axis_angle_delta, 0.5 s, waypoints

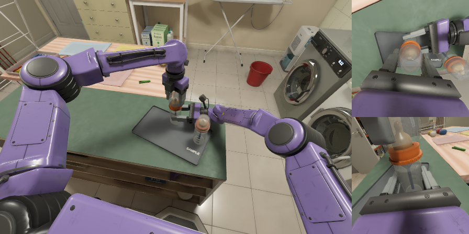R 560 139 68, -10 98 -14, 99 10 1, 54. L 559 137 161, 0 0 -100, -39 -92 0, 58. Base. Camera 123 19 618, 59 16 -79, 25 -97 0

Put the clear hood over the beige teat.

right position: 0.0 0.0 0.0; rotation: -0.82 -0.56 0.13 0.1; gripper: 4.9
left position: -0.1 0.0 -1.1; gripper: 5.2
base: 0.0 0.0 0.0
